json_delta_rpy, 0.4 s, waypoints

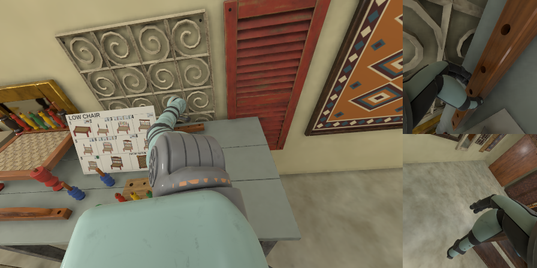R 534 -211 333, -1 0 -100, 100 0 -1, 81, tips 13 -10 103, 18 89 104, 3 90 105. L -82 806 29, -51 -28 -81, 5 -95 30, 30, tips 13 -18 104, 20 -61 105, 6 -62 105. Base. Head 81 43. Camera 76 85 641, 2 72 -69, 98 -15 -14

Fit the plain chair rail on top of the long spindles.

{"right": {"position": {"x": -0.3, "y": -0.4, "z": 0.1}}, "left": {"position": {"x": 25.2, "y": -12.3, "z": 75.7}, "rotation": {"roll": 3.7, "pitch": -1.1, "yaw": -2.9}, "grip": 0.19, "thumb": {"thumb_x": 1.0, "thumb_y": -14.7, "thumb_z": -3.6}, "index": {"index_x": -1.2, "index_y": 9.3, "index_z": -1.7}, "middle": {"middle_x": -0.2, "middle_y": 9.8, "middle_z": -2.9}}, "base": {"forward": 0.2, "left": 0.0, "turn_left": 0.0}}
